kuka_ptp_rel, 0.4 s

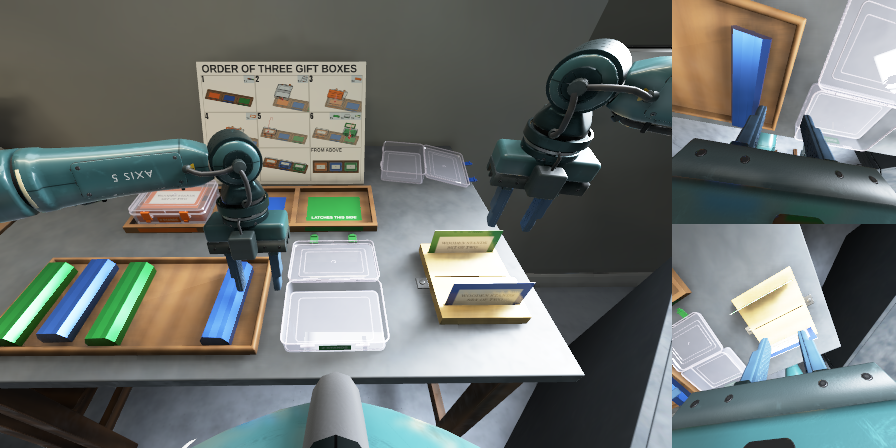R joints 109 56 -104 105 -81 89 -119, 455 -269 167, 3 -2 -100, -23 -97 1, 39. L joints 88 36 -95 102 -81 88 67, 406 125 75, -22 -2 -98, 2 -100 2, 49. Torso joints 323. Base. Head 0 43. Camera 112 0 477, 73 0 -68, 0 -100 0

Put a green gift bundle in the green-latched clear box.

R: PTP_REL {A1 -0.90, A2 -1.08, A3 -0.76, A4 -3.27, A5 -0.29, A6 -0.65, A7 13.73}
R: GRIP(30.0)
L: PTP_REL {A1 2.06, A2 15.19, A3 -1.99, A4 5.15, A5 -4.18, A6 -1.59, A7 -9.28}
L: GRIP(56.2)
